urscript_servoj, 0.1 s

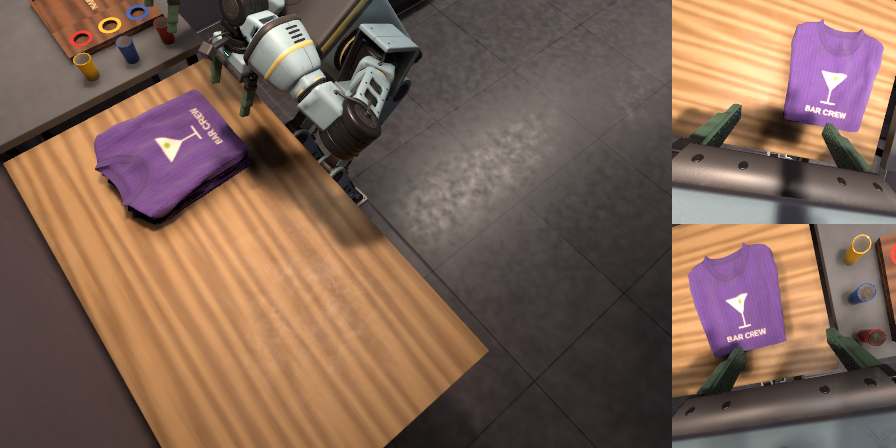R joints 153 38 -74 114 -75 106 -101, 437 -152 330, 37 1 -93, -1 -100 -2, 110. L joints 150 40 -70 114 -76 110 -103, 438 170 331, 37 0 -93, 0 -100 0, 110. Torso joints 322. Base. Camera 689 856 1114, -28 -33 -90, -79 62 1
servoj([2.6658, 0.6648, -1.2829, 1.9817, -1.3063, 1.8517, -1.7570]) # right
rq_move(1) # right
servoj([2.6206, 0.6947, -1.2252, 1.9889, -1.3240, 1.9120, -1.7892]) # left
rq_move(0) # left
set_torso([0.322])
set_base([0.000, 0.000, 0.0000])

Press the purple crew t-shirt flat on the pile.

halt
